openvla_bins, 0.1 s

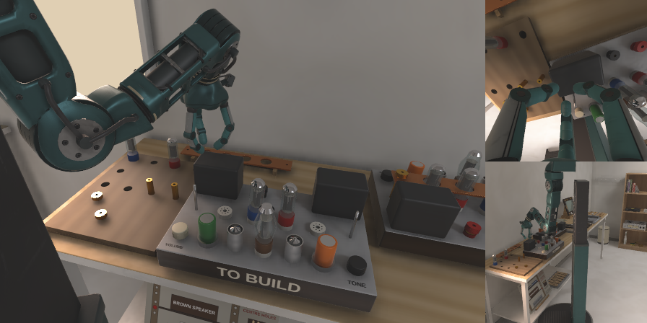R -80 -42 653, -1 85 52, 46 47 -75, 28, tips 0 -22 153, 19 11 152, -20 11 153. Base. Camera 497, 2 -85 -52

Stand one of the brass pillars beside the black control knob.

114 129 133 128 116 121 48 128 128 128 128 128 128 128 128 128 128 128 128
